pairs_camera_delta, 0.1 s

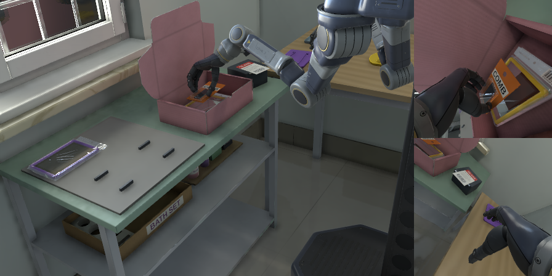R 456 -342 1713, 7 86 50, -81 -24 53, 96, tips 15 -12 123, 21 106 124, 4 106 125, -13 107 122, -28 104 102. L -17 -167 1583, -24 96 15, 82 28 -51, 42, tips 15 -18 124, 21 -77 125, 4 -74 125, -12 -70 121, -28 -72 109. Base. Camera 747, -7 -86 -51

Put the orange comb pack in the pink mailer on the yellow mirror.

R: position x=+0 y=+0 z=+0 | L: position x=-1 y=+21 z=+13 rotation rx=+0.3 ry=-0.1 rz=-0.4 grip=-15 thumb thumb_x=+0 thumb_y=-7 thumb_z=-1 index index_x=+0 index_y=+6 index_z=-1 middle middle_x=+0 middle_y=+0 middle_z=+0 ring ring_x=+0 ring_y=+0 ring_z=+0 little little_x=+0 little_y=+0 little_z=+0 | base forward=+0 left=+0 turn_left=+0.0
